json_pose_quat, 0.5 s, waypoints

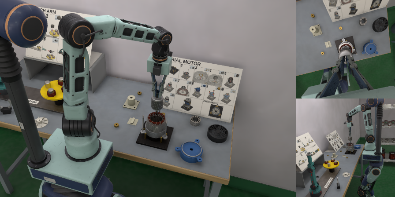R 342 -230 285, 1 0 -100, 1 -100 0, 11. Base. Camera -639 -455 1057, 75 21 -63, 29 -96 3
{"arm": {"position": [0.342, -0.230, 0.285], "rotation": [0.001, 1.000, 0.004, 0.004], "gripper": 0.011}, "base": [0.000, 0.000, 0.000]}

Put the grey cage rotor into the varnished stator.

{"arm": {"position": [0.340, -0.232, 0.209], "rotation": [0.002, 1.000, 0.004, 0.004], "gripper": 0.000}}
